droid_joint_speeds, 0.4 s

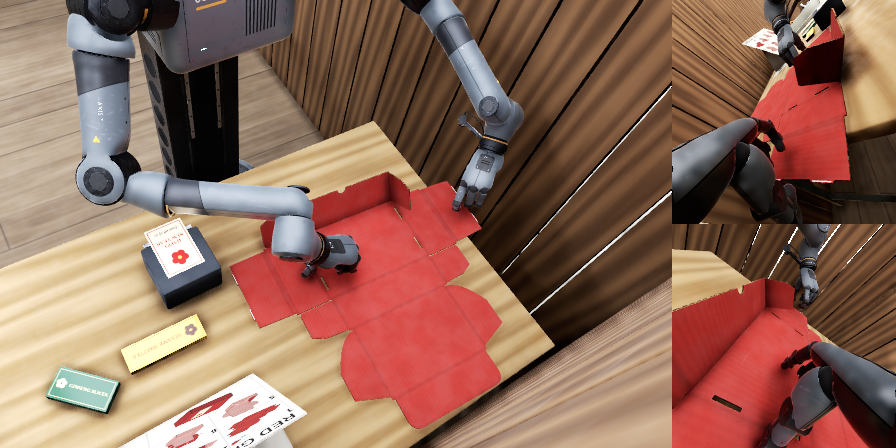R joints 30 29 -44 97 59 -60 -29, 529 3 14, 3 5 -100, 24 97 5, 73, tips 16 -18 119, 28 99 125, 6 44 75, -13 40 67. L joints 11 64 -21 90 103 -49 -70, 555 369 20, 23 -6 -97, -46 87 -16, 29, tips 17 -15 108, 27 -78 109, 6 -44 75, -13 -40 66. Torso joints 656. Base. Camera 891 -428 1055, -36 40 -84, 56 81 14

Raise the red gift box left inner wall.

[0.00, 0.00, 0.00, 0.00, 0.00, 0.00, 0.00, 0.40, 0.000, 0.000, 0.000, 0.000, 0.000, 0.000, 0.000, 0.000, 0.000, 0.000, 0.000, 0.000, 0.00, -0.04, -0.01, -0.04, -0.01, 0.01, -0.04, 0.70, 0.000, 0.000, 0.000, 0.000, 0.000, 0.000, 0.000, 0.000, 0.000, 0.000, 0.000, 0.000, 0.000, 0.000, 0.000, 0.000]
